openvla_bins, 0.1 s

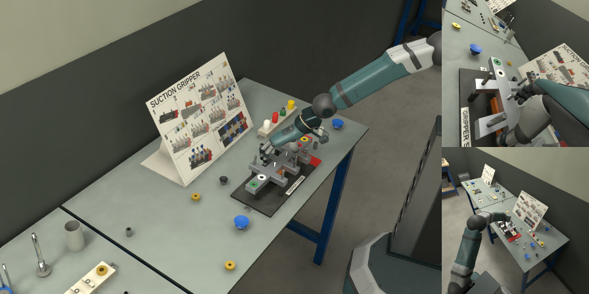R 188 46 1582, -5 78 62, -100 -2 -6, 73, tips 15 3 124, 21 91 125, 4 91 125. Base. Camera 1906, 5 -78 -62

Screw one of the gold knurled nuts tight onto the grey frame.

128 120 121 128 128 128 195 128 128 128 128 128 128 128 128 128 128 128 128
